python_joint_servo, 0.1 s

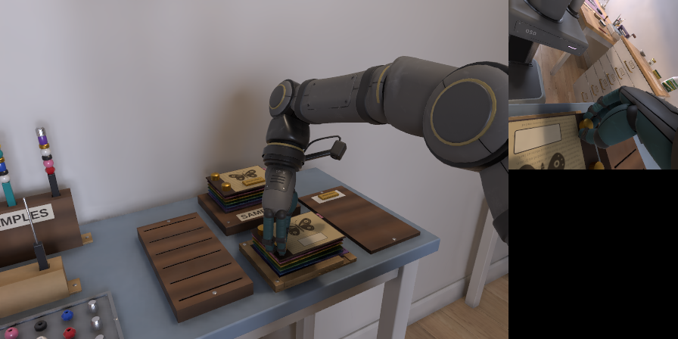R joints 27 48 26 61 9 99 -130, 495 -32 59, 0 0 -100, -58 81 0, 11, tips 13 27 104, 20 51 105, 5 49 105. Torso joints 425. Base. Camera 99 268 399, 77 -50 -40, -55 -84 -2
arm.servo_j([0.464, 0.843, 0.454, 1.064, 0.149, 1.722, -2.274])
arm.gripper.move(0.011)
arm.move_thumb(0.013, 0.027, 0.104)
arm.move_index(0.020, 0.051, 0.105)
arm.move_middle(0.005, 0.049, 0.105)
torso.move(0.425)
base.move(0.000, 0.000, 0.000)

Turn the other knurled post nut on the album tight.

arm.servo_j([0.585, 0.649, 0.424, 1.373, 0.368, 1.379, -1.972])
arm.gripper.move(0.000)
arm.move_thumb(0.013, 0.035, 0.103)
arm.move_index(0.019, 0.047, 0.104)
arm.move_middle(0.005, 0.045, 0.104)
